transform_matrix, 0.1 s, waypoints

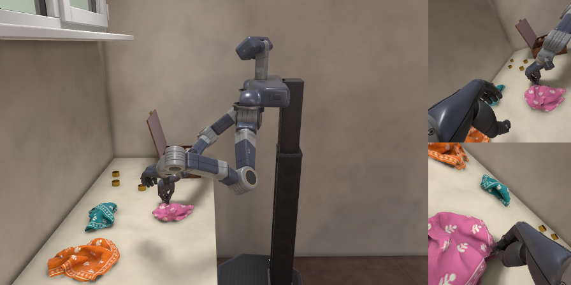R 455 214 830, 2 0 -100, 98 20 2, 0, tips 14 43 124, 21 48 125, 4 49 125, -12 47 122, -28 48 109. L 404 479 1022, 10 -29 -95, -77 58 -26, 50, tips 15 -14 124, 21 -79 125, 4 -79 125, -12 -80 121, -28 -82 109. Base. Camera 63 1578 1542, 12 -95 -29, -99 -12 0
right matrix: -0.203 0.979 0.023 0.455 0.979 0.203 0.000 0.214 -0.005 0.022 -1.000 0.830; gripper: 0.000; thumb: 0.014 0.043 0.124; index: 0.021 0.048 0.125; middle: 0.004 0.049 0.125; ring: -0.012 0.047 0.122; little: -0.028 0.048 0.109
left matrix: -0.630 -0.770 0.101 0.404 -0.759 0.582 -0.293 0.479 0.167 -0.261 -0.951 1.022; gripper: 0.050; thumb: 0.015 -0.014 0.124; index: 0.021 -0.079 0.125; middle: 0.004 -0.079 0.125; ring: -0.012 -0.080 0.121; little: -0.028 -0.082 0.109
base: 0.000 0.000 0.000

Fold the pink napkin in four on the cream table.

right matrix: -0.226 0.973 0.050 0.454 0.974 0.226 0.008 0.215 -0.004 0.050 -0.999 0.862; thumb: 0.020 0.079 0.102; index: 0.019 0.027 0.114; middle: 0.005 0.037 0.119; little: -0.028 0.049 0.109
left matrix: -0.630 -0.770 0.101 0.403 -0.759 0.582 -0.293 0.479 0.167 -0.261 -0.951 1.022; middle: 0.004 -0.080 0.125
